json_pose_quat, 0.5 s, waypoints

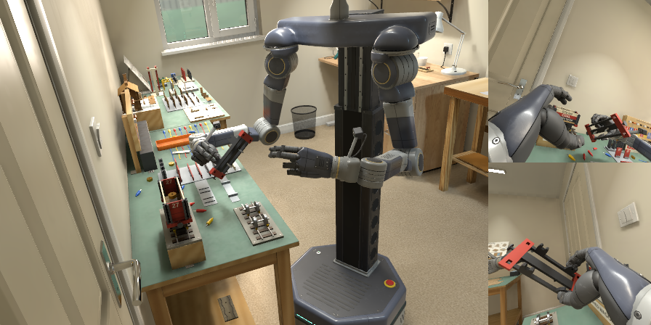R 467 -190 198, 10 94 -34, 72 17 68, 52, tips 15 14 124, 24 81 125, 7 81 125, -10 42 56, -22 42 51. L 449 65 267, 0 -98 -21, -82 12 -56, 76, tips 15 -2 124, 24 -92 126, 6 -92 125, -10 -40 66, -21 -39 60. Base. Camera 1193 668 719, -63 -65 -43, -67 73 -11
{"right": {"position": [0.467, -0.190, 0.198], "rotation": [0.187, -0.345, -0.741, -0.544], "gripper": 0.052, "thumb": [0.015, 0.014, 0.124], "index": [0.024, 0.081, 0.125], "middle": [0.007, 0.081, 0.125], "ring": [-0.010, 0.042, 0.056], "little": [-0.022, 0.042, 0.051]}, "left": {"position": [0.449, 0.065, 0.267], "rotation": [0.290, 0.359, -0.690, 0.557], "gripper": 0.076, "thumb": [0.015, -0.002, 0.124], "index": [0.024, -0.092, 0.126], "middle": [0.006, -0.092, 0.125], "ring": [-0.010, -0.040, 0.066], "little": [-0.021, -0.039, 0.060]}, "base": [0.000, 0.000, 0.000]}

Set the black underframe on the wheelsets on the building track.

{"right": {"position": [0.469, -0.167, 0.218], "rotation": [0.283, -0.326, -0.653, -0.622], "gripper": 0.038, "thumb": [0.017, 0.044, 0.118], "index": [0.022, 0.066, 0.123], "middle": [0.006, 0.065, 0.122], "ring": [-0.011, 0.042, 0.056], "little": [-0.021, 0.041, 0.052]}, "left": {"position": [0.449, -0.034, 0.275], "rotation": [0.313, 0.341, -0.658, 0.595], "thumb": [0.015, -0.001, 0.124], "index": [0.024, -0.093, 0.125], "middle": [0.006, -0.093, 0.125]}}
